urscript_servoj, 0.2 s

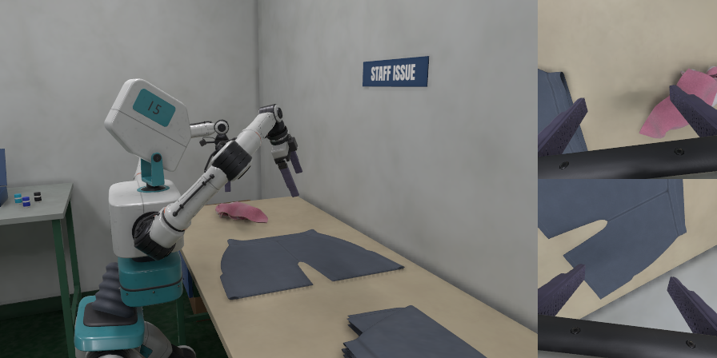R joints 139 22 -105 75 -60 82 -96, 538 -68 1114, 42 19 -89, 43 82 38, 128. L joints -12 127 23 89 126 -97 13, 400 435 1002, 0 0 -100, 0 100 0, 128. Torso joints 204. Base. Camera -23 -1431 1441, 31 93 -21, 95 -32 -2
servoj([2.4232, 0.3765, -1.8315, 1.3076, -1.0545, 1.4267, -1.6800]) # right
rq_move(0) # right
servoj([-0.2082, 2.2107, 0.4013, 1.5572, 2.1976, -1.6942, 0.2269]) # left
rq_move(0) # left
set_torso([0.204])
set_base([0.000, 0.000, 0.0000])

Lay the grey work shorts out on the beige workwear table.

servoj([2.3308, 0.4081, -1.8190, 1.2888, -0.9231, 1.2124, -1.6740]) # right
set_base([0.000, 0.000, -0.0002])
